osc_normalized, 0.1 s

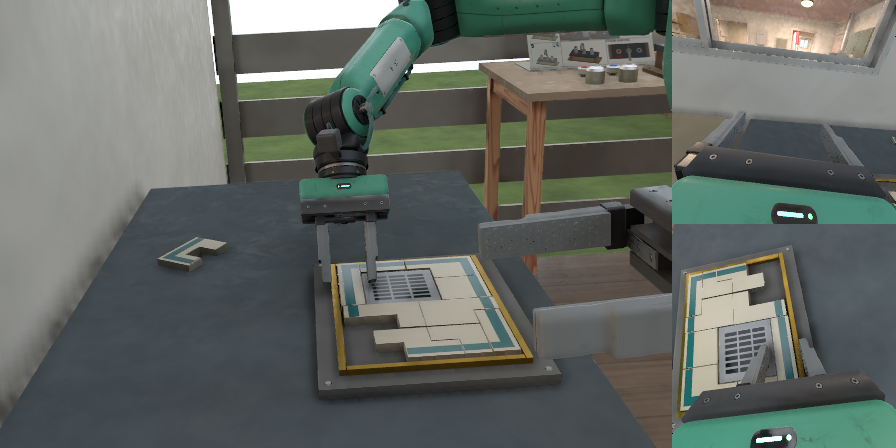R 564 -1 37, -4 60 -80, 100 7 0, 44. L 460 474 256, 100 4 -7, 4 -100 -7, 110. Base. Camera 539 797 414, 4 -93 -36, -100 -3 -5

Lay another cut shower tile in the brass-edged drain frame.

[0.000, 0.000, 0.006, 0.000, 0.000, 0.000, 0.19, 0.000, 0.000, 0.000, 0.000, 0.000, 0.000, -1.00, 0.000, 0.000, 0.000]
